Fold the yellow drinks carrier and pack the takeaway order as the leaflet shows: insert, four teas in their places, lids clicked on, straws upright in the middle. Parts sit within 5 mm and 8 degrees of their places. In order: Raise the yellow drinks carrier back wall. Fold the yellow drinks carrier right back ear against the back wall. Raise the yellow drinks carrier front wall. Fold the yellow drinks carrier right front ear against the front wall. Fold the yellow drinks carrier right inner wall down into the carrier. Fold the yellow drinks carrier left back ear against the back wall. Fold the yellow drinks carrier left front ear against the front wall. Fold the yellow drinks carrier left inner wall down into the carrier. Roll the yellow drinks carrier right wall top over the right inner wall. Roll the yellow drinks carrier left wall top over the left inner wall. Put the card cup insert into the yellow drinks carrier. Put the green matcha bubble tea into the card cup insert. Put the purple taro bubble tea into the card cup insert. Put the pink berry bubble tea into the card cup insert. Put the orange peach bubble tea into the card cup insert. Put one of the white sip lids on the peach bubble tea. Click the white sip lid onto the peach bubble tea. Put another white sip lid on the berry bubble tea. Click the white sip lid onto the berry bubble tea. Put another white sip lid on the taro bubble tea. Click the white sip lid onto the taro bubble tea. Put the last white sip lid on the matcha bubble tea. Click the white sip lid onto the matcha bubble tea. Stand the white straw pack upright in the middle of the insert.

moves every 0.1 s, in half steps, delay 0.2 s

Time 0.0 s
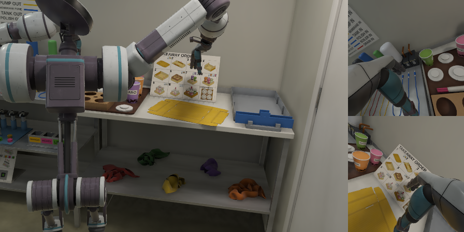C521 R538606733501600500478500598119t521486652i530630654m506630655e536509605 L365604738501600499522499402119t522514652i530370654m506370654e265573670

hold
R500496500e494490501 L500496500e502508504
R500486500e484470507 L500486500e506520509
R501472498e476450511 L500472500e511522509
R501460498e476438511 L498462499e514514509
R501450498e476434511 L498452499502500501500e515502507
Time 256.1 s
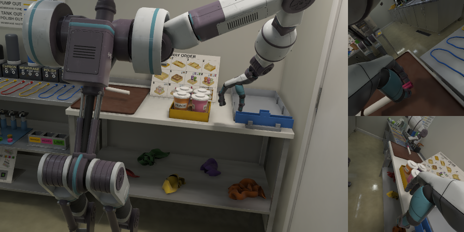C521 R576626638500600499426501568082t521507653i530609655m506609655e596495544 L401641740496599515529487595016t521462653i530426655m506426655e342562679

L580442467528528508500e525430513
L580436467528528508500e530432512
L579442465528530508500e535452512
L578438466528528508500e540456511
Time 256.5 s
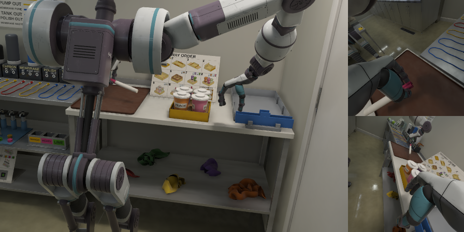C521 R576626639500600499426501568082t521507653i530609655m506609655e596494544 L415631735495594534546472584016t521462653i530426655m506426655e344550680

L577442468526528507500e543452511
L579442469528528508500e556424509
L579442469528528508500e564420507
L580438467528528508500
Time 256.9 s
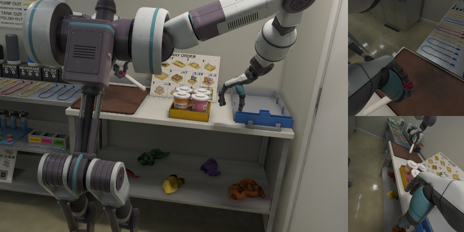C521 R576626638500600499426501568082t521507653i530609655m506609655e596494544 L432618729498585553563460566016t521462653i530426655m506426655e352540683

L576442465528528508500
L575444467530528509500e572434498
L575442471530528509500e579412491
L578440471528528508500e577420487
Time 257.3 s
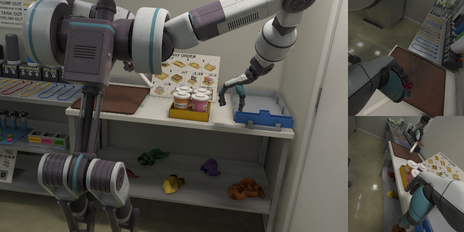C521 R577626638500600499426501568082t521507653i530609655m506609655e596495544 L450604722507571571579453540016t521462653i530426655m506426655e364526684

L577442468528528508500
L577442468528528508500
L575442471530528509500
L575444471530528509500
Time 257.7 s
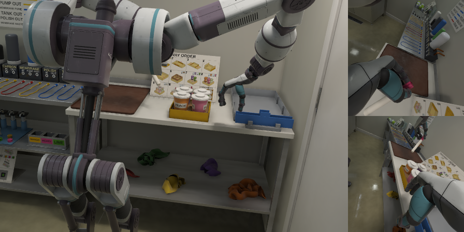C521 R577626638500600499426501568082t521507653i530609655m506609655e596495544 L466591716518555581587452513016t521462653i530426655m506426655e380511682

L578448471531528508500
L581454469531528508500
L585466466530530509500t502487497i500508498
L590478467530530509500
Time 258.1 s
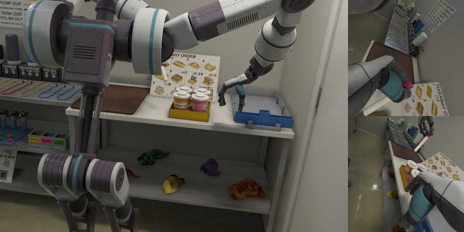C521 R576626639500600499426501568082t521507653i530609655m506609655e596494544 L482579711532539586590458486016t521462653i530426655m506426655e393502678

L591492468529528506500e573520494
L593500469529528506500e558566513
L593504469531528508500e551592520
L593506469531530508500e545594519
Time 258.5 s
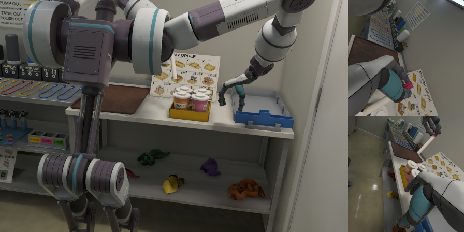C521 R576626638500600499426501568082t521507653i530609655m506609655e596494544 L501573704548524585587470460016t522462653i531425655m506426655e409500675

Re498502499 L591512468531530508500e543596515
L586518469531530508500e536594511
L564536477531530508500e520586510
L538550489529528506500e499578513
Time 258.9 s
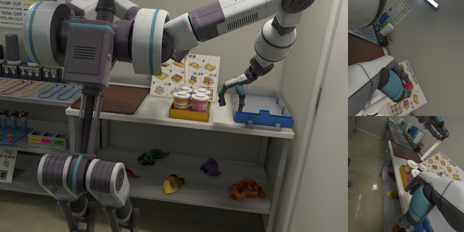C521 R576627639500600499426501568082t521507653i530609655m506609655e596495544 L521574697563512577578485439016t522462653i531425655m506426655e419518678

L514540497519520503500e495550508
Le491522506
L497500501503502499500
hold
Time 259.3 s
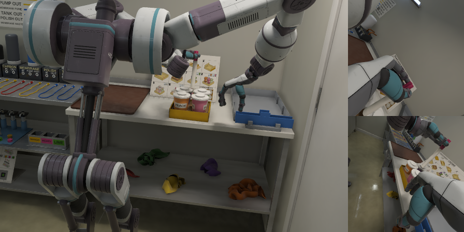C521 R577627638500600499426501568082t521507653i530609655m506609655e596495544 L531581693575502566566501425016t522462653i531425655m506426655e421533680

hold
hold
hold
hold
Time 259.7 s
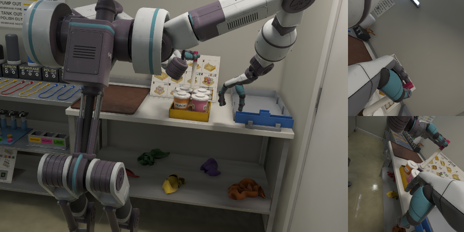C521 R576626638500600499426501568082t521507653i530609655m506609655e596495544 L531580693576501565565502424016t522462653i531425655m506426655e421533680

hold
L499500502
hold
hold
hold
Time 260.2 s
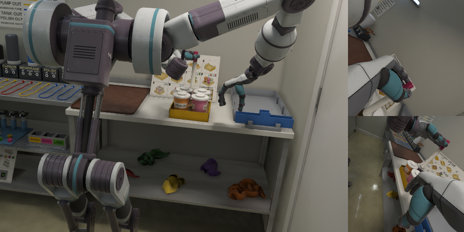C521 R576626639500600499426501568082t521507653i530609655m506609655e596495544 L531581694576501565565502424016t522462653i531425655m506426655e421533680

L500528500504500498500e494550506
L499556502508502495500e484600511
L499582502e480628509
L498586503504500498500e480628502
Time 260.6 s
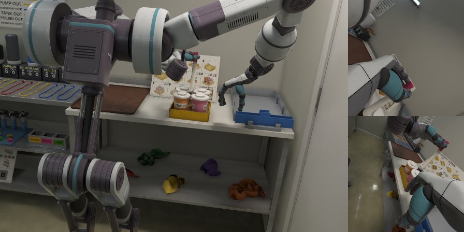C521 R576626638500600500426501568082t521507653i530609655m506609655e596495544 L531584694576499565565503424016t522462653i531425655m506426655e420536681

L497586501e477628495
L498584496e476622490
L499562497e480592487
L498540499e485560490
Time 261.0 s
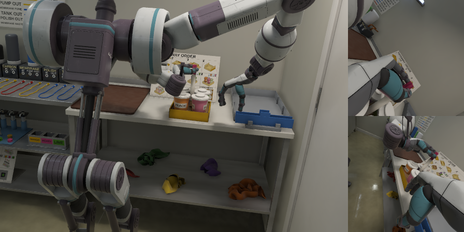C521 R576626639500600499426501568082t521507653i530609655m506609655e596495544 L531601694576497565565504424016t522462653i531425655m506426655e416562681

L500526500e488540493
L498530499e489542491
L500534500e487552487
L500544500e485564483
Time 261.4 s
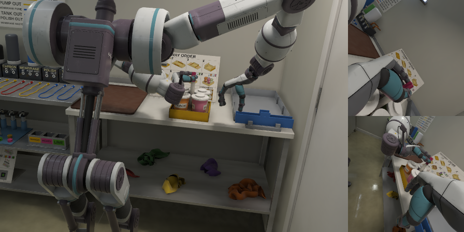C521 R576626638500600499426501568082t521507653i530609655m506609655e596495544 L531609694576497565565504424016t522462653i531425655m506426655e413577679

L500542500e485560483
L499528502e487542487
L498514499
hold
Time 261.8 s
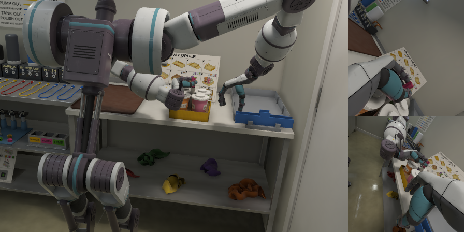C521 R576626639500600499426501568082t521507653i530609655m506609655e596495544 L531617694576497565565504424016t522462653i531425655m506426655e410588676

L500500500
hold
Lt502490498i499506498m500504499
Lt501497499i500502499m500501499
Lt500501500i500499500m500499500
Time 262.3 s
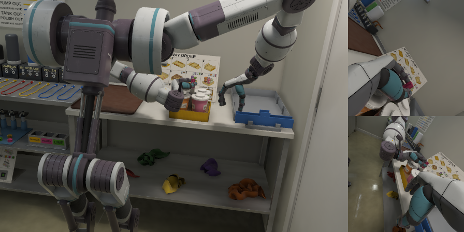C521 R576626639500600499426501568082t521507653i530609655m506609655e596495544 L531618694576497565565504424016t522462653i531425655m506426655e410590675

hold
Li500499500m500499500
Lt500501500i500499500m500499500
Lt500503500i500497500m500497500
Lt500507500i500492500m500493500
Lt500508500i500490499m500490500
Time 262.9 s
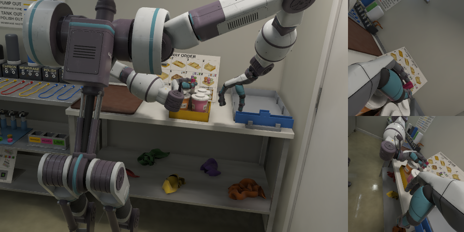C521 R576626639500600499426501568082t521507653i530609655m506609655e596495544 L531618694576497565565504424020t522464654i531423656m506424655e410590675

Lt500509500i499489499m500489500
Lm500492500
Lt500503500m500495500
hold
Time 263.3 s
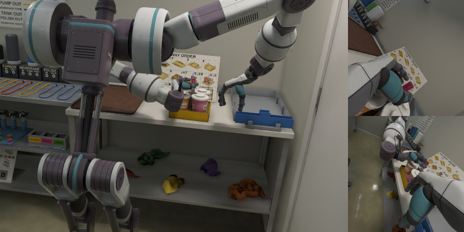C521 R576626639500600499426501568082t521507653i530609655m506609655e596495544 L531618694576497565565504424041t522473654i530412655m506412655e410590675

hold
L498498496
L480490483
L462480467
L447470450
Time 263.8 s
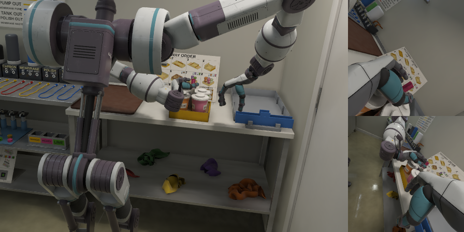C521 R576626639500600499426501568082t521507653i530609655m506609655e596495544 L531618694576497565565504424045t522475654i530409655m506409655e409590675

L441466439
L439464428
L438464423e461530494
L449472439501500498500e455550486
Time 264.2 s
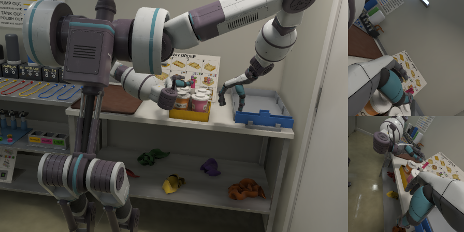C521 R576626639500600499426501568082t521507653i530609655m506609655e596495544 L521613684576497565565503424045t522475654i530409655m506409655e404589677

L470488469e470540488
hold
hold
hold
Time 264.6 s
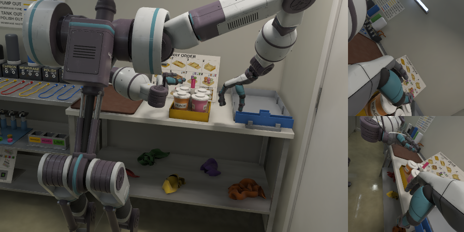C521 R576626638500600500426501568082t521507653i530609655m506609655e596495544 L511607673576497565565503424045t522475654i530409655m506409655e396595676

hold
hold
hold
hold
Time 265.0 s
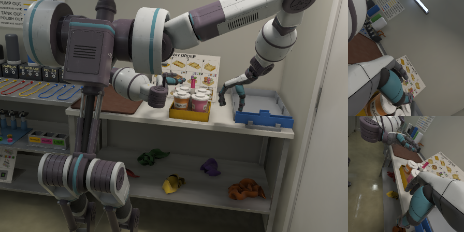C521 R577626639500600499426501568082t521507653i530609655m506609655e596495544 L511607673576497565565503424045t522475654i530409655m506409655e397595676

L501500498
hold
hold
hold
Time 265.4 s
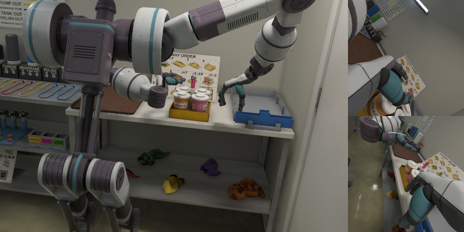C521 R576626639500600499426501568082t521507653i530609655m506609655e596495544 L511607673576496565565503424045t522475654i530409655m506409655e397595676

L470492502500508500500t500502500i500498500m500498500
L440484505500516500500t500500499i500499500m500499500
L420480506500518500500t500503500i500496500m500496500
L420480506500518500500t500501500i500499500m500499500
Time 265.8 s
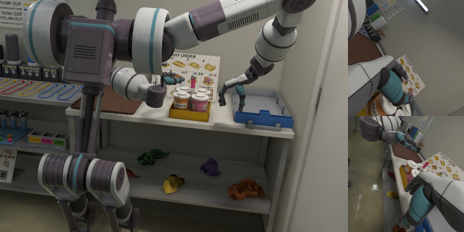C521 R577627638500600499426501568082t521507653i530609655m506609655e596495544 L508606673578497562562503422047t521476654i530408655m506408655e395594676

L423482506500518500500t500504500i500496500m500497500
L425480507500520500500t500501500i500499500m500499500
L426482505500520500500t500504500i500496500m500496500
L430482506500518500500t500507500i500494500m500493500
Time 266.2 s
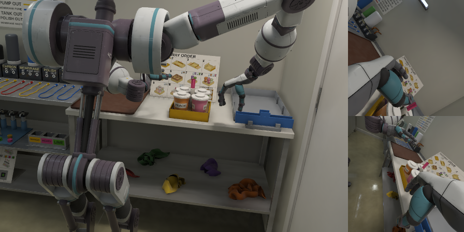C521 R576626639500600500426501568082t521507653i530609655m506609655e596495544 L492603673586497552552503415052t521478653i530405655m506406655e373585680

L455488504t500508500i500492500m500492500
L482494503
hold
L504502500500500500500
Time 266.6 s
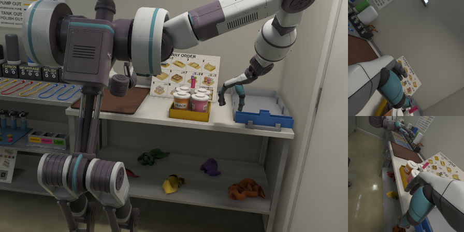C521 R576626639500600500426501568082t521507653i530609655m506609655e596495544 L480599674590497543543503410066t521485653i530398655m506398655e352576679

hold
hold
L497500501
hold
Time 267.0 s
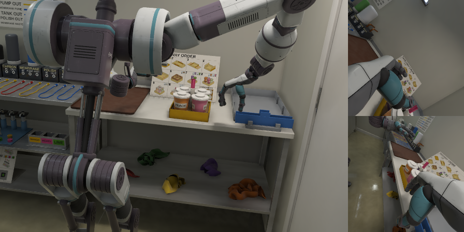C521 R577626639500600499426501568082t521507653i530609655m506609655e596495544 L481600674590497543543503410069t521487653i530397655m506397655e352576679

hold
hold
hold
hold
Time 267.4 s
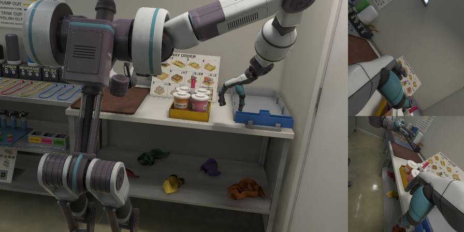C521 R576626639500600499426501568082t521507653i530609655m506609655e596495544 L481600674590497543543503410069t521487653i530397655m506397655e352576679

hold
hold
hold
hold
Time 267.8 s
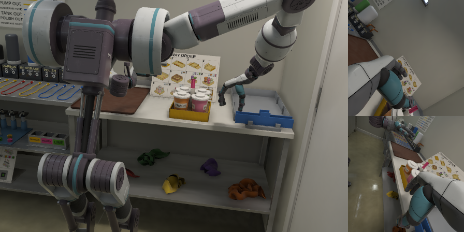C521 R576626639500600499426501568082t521507653i530609655m506609655e596495544 L481600674590497543543503410069t521487653i530397655m506397655e352576679

hold
hold
hold
hold
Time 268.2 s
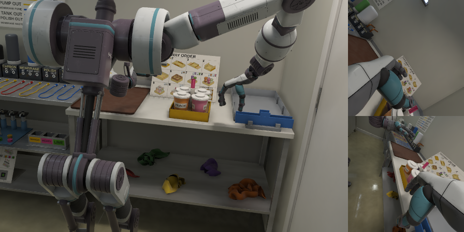C521 R576626639500600499426501568082t521507653i530609655m506609655e596495544 L481600674590497543543503410069t521487653i530397655m506397655e352576679

done
